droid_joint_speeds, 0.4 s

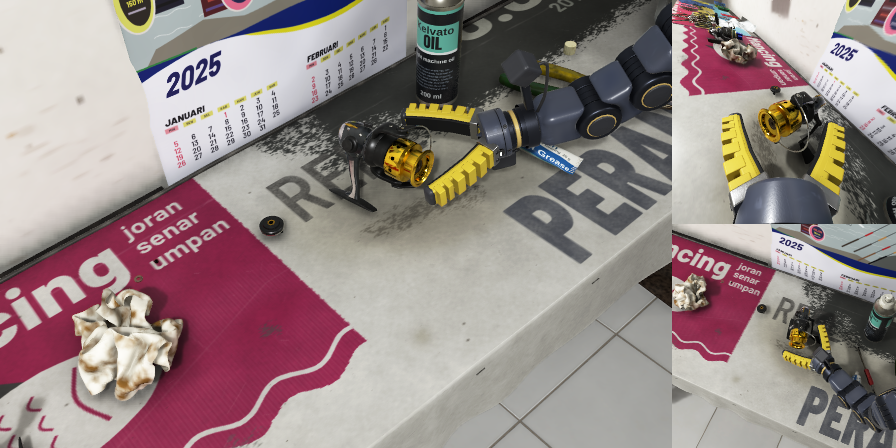R joints -12 26 -26 26 -105 24 -2, 507 114 67, 95 -26 -17, -23 -96 15, 73. Camera 785 619 564, -23 -66 -72, -92 39 -6

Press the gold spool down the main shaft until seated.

[0.19, 0.03, 0.04, -0.06, -0.20, 0.01, -0.18, 0.18]
